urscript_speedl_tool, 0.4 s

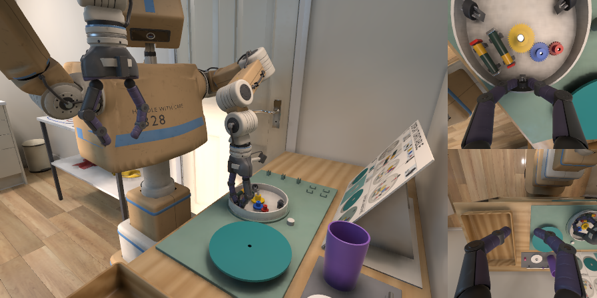R -189 115 422, 0 100 0, 61 0 79, 40, tips 0 -29 146, 0 28 146. L 46 369 611, 0 100 1, 50 1 -86, 14, tips 0 16 145, 0 -15 146. Base. Camera 410, 0 32 95, 100 -1 0

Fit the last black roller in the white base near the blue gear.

speedl(in_tool([0.000, 0.000, 0.000, 0.00, 0.00, 0.00]), a=5) # right
rq_move(174) # right
set_thumb([0.000, 0.000, 0.000]) # right
set_index([0.000, 0.000, 0.000]) # right
speedl(in_tool([0.000, 0.000, 0.004, -0.02, -0.01, 0.00]), a=5) # left
rq_move(254) # left
set_thumb([0.000, -0.002, -0.003]) # left
set_index([0.000, -0.002, 0.001]) # left
set_base([0.000, 0.000, 0.000])
